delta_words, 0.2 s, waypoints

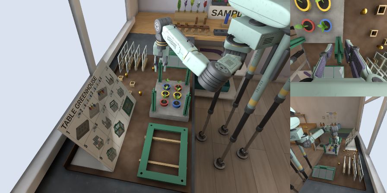R 74 604 868, -2 100 0, -98 -2 19, 36. Base. Camera 750, -2 69 72, 100 2 0

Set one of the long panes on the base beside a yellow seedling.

R up 9 B500500500
